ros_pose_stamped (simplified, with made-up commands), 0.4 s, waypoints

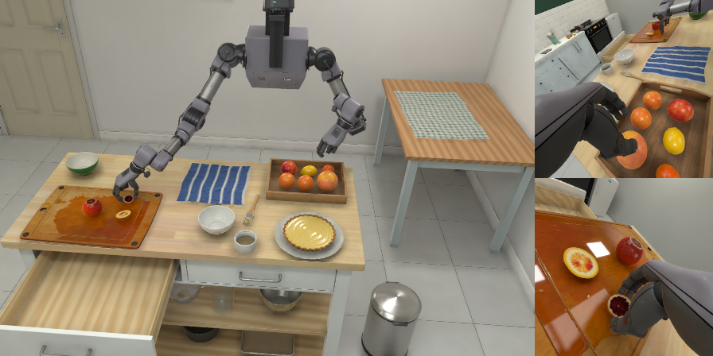R 576 -613 183, 0 0 -100, 38 -92 0, 42, tips 14 17 124, 23 73 126, 5 73 125, -12 41 59, -27 39 54. L 394 236 359, -25 -13 -96, -77 63 11, 44, tips 15 -17 124, 23 -76 125, 5 -76 125, -11 -40 66, -27 -38 60. Base. Camera 2140 57 1452, -81 -3 -58, -6 100 2
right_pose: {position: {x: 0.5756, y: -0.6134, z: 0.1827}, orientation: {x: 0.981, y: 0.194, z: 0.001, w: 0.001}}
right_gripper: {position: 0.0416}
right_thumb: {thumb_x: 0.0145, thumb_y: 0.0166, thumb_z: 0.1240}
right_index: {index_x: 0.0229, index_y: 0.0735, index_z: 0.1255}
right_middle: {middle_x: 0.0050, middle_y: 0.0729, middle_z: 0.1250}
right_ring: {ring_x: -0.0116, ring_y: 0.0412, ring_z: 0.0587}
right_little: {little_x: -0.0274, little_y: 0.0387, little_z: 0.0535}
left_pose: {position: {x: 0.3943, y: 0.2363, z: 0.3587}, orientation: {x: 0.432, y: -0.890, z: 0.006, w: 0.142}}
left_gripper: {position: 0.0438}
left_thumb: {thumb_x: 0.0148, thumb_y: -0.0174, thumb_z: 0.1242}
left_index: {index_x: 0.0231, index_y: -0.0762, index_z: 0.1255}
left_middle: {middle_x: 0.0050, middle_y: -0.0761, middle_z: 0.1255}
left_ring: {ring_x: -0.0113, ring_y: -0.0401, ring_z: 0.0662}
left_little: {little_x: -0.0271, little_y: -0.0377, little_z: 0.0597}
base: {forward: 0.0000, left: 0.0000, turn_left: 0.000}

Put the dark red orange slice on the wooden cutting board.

right_pose: {position: {x: 0.5760, y: -0.6134, z: 0.1787}, orientation: {x: 0.981, y: 0.194, z: -0.001, w: 0.004}}
right_gripper: {position: 0.0279}
right_thumb: {thumb_x: 0.0147, thumb_y: 0.0226, thumb_z: 0.1232}
right_index: {index_x: 0.0230, index_y: 0.0707, index_z: 0.1243}
right_middle: {middle_x: 0.0050, middle_y: 0.0707, middle_z: 0.1240}
right_ring: {ring_x: -0.0114, ring_y: 0.0407, ring_z: 0.0594}
right_little: {little_x: -0.0271, little_y: 0.0377, little_z: 0.0550}
left_pose: {position: {x: 0.3947, y: 0.2367, z: 0.3584}, orientation: {x: 0.432, y: -0.890, z: 0.006, w: 0.142}}
left_gripper: {position: 0.0440}
left_thumb: {thumb_x: 0.0144, thumb_y: -0.0171, thumb_z: 0.1243}
left_index: {index_x: 0.0232, index_y: -0.0764, index_z: 0.1255}
left_middle: {middle_x: 0.0050, middle_y: -0.0759, middle_z: 0.1251}
left_ring: {ring_x: -0.0113, ring_y: -0.0401, ring_z: 0.0654}
left_little: {little_x: -0.0269, little_y: -0.0377, little_z: 0.0589}
base: {forward: -0.0001, left: 0.0000, turn_left: 0.000}
